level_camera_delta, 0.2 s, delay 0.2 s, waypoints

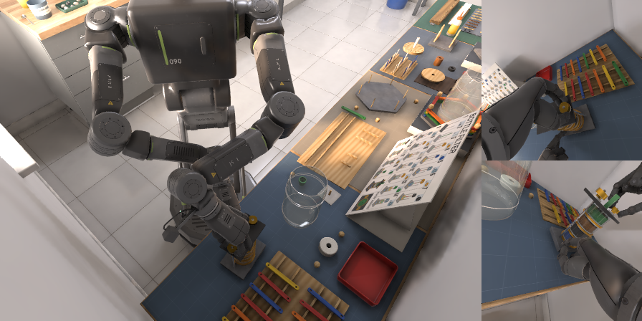R -36 883 431, 7 98 -19, 29 -20 -93, 0, tips 32 78 95, 29 110 121, 6 40 64, -10 37 59, -22 37 54. L -36 722 280, 1 100 -1, -90 1 43, 19, tips 15 -30 124, 24 -65 125, 6 -64 125, -10 -43 56, -22 -42 51. Base. Camera 893, -1 79 61, 100 2 0

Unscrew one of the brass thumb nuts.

R499506503503500501500t500500500i500489503m500500501r500500500l500500501 L500499500501573500506t500503500i500497500m500497500r500501501l501502501 B501500500
